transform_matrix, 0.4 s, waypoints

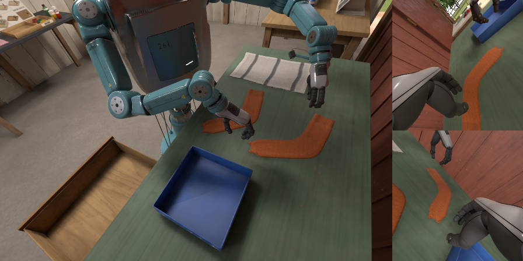R 520 27 931, 2 2 -100, 78 63 2, 32, tips 15 24 124, 21 70 125, 4 73 125. L 553 353 931, 15 5 -99, -78 62 -8, 31, tips 16 -25 124, 21 -69 125, 4 -73 125. Base. Camera 818 -243 1437, -59 24 -77, 48 87 -10
right matrix: -0.631 0.776 0.016 0.520 0.776 0.631 0.018 0.027 0.004 0.023 -1.000 0.931; gripper: 0.032; thumb: 0.015 0.024 0.124; index: 0.021 0.070 0.125; middle: 0.004 0.073 0.125
left matrix: -0.605 -0.782 0.149 0.553 -0.785 0.617 0.054 0.353 -0.134 -0.084 -0.987 0.931; gripper: 0.031; thumb: 0.016 -0.025 0.124; index: 0.021 -0.069 0.125; middle: 0.004 -0.073 0.125
base: 0.000 0.000 0.000

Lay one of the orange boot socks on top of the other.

right matrix: -0.819 0.573 0.035 0.561 0.574 0.818 0.048 0.123 -0.001 0.060 -0.998 0.904; gripper: 0.038; thumb: 0.015 0.020 0.124; index: 0.021 0.073 0.125
left matrix: -0.767 -0.583 0.267 0.602 -0.589 0.805 0.066 0.435 -0.253 -0.107 -0.962 0.904; gripper: 0.037; thumb: 0.015 -0.021 0.124; index: 0.021 -0.074 0.125
